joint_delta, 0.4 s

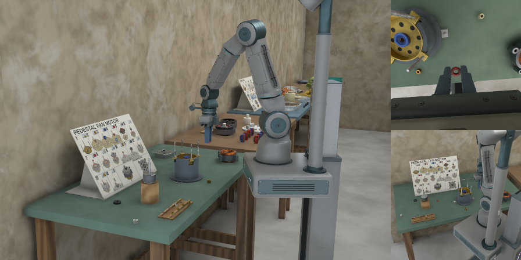R joints -4 12 -44 137 15 34 -28, 326 -194 977, 1 -1 -100, -40 -92 1, 17. Torso joints 548. Base. Camera 417 1822 1450, -2 -98 -21, -100 1 1

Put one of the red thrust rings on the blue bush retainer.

R371453512402415628717497 B500500500
